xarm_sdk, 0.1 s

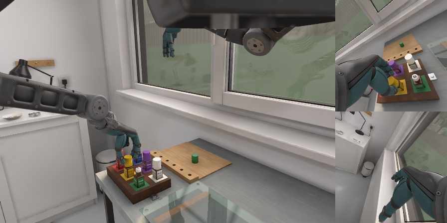R 672 -45 421, 0 0 -100, 100 1 0, 96, tips 15 -12 123, 21 106 124, 4 106 125, -13 107 122. L 336 200 100, -1 0 -100, -64 77 0, 34, tips 15 -22 124, 23 -71 125, 6 -71 125, -10 -40 66. Camera -325 234 432, 93 -25 -27, -26 -96 -3
right.set_servo_cartesian([671.7, -44.7, 420.6, -179.8, 0.0, 90.5])
right.set_gripper_position(850)
right.move_thumb(15.0, -12.0, 123.1)
right.move_index(21.1, 105.7, 124.2)
right.move_middle(4.0, 106.3, 125.3)
right.move_ring(-12.5, 106.7, 121.6)
left.set_servo_cartesian([336.2, 199.6, 99.7, 179.8, -0.3, -140.4])
left.set_gripper_position(298)
left.move_thumb(14.8, -22.4, 124.2)
left.move_index(23.3, -71.3, 125.3)
left.move_middle(6.2, -70.8, 125.2)
left.move_ring(-9.8, -40.3, 65.7)

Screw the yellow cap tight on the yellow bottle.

right.set_servo_cartesian([671.7, -44.5, 420.5, -179.8, 0.0, 90.4])
left.set_servo_cartesian([336.8, 198.1, 99.3, 180.0, -0.2, -119.8])
left.set_gripper_position(302)
left.move_thumb(14.9, -22.1, 124.3)
left.move_index(23.3, -71.2, 125.3)
left.move_middle(6.2, -71.2, 125.3)
left.move_ring(-9.9, -40.3, 65.8)
